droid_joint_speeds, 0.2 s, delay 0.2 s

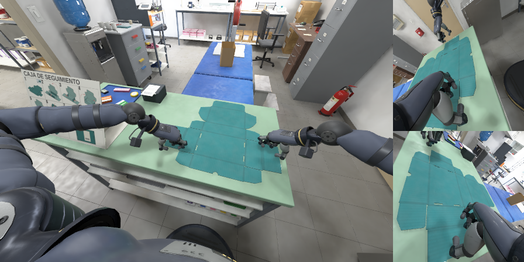R joints 85 58 -98 106 92 -44 -11, 512 -184 47, -4 0 -100, 55 83 -2, 29, tips 16 18 107, 16 78 108, 6 44 75, -10 40 66, -22 39 60. L joints 85 74 -101 124 96 -43 -24, 407 208 49, -3 -1 -100, -38 92 0, 24, tips 16 -20 106, 17 -74 107, 6 -44 74, -10 -40 65, -21 -39 58. Torso joints 686. Base. Head 16 49. Camera 125 22 535, 63 19 -75, 28 -96 0

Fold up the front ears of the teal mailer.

[-0.29, 0.19, 0.23, 0.22, 0.78, -0.10, -1.37, 0.70, 0.000, 0.000, 0.000, 0.000, 0.000, 0.000, 0.000, -0.002, 0.006, 0.000, 0.000, 0.000, 0.000, 0.000, 0.000, -0.27, -0.16, 0.17, -0.32, 0.82, -0.15, -1.28, 0.70, 0.000, 0.000, 0.000, 0.000, 0.000, 0.000, 0.000, 0.000, 0.000, 0.000, 0.000, 0.000, 0.000, 0.000, 0.000, 0.000, 0.000, 0.000, 0.00, 0.00, 0.00]
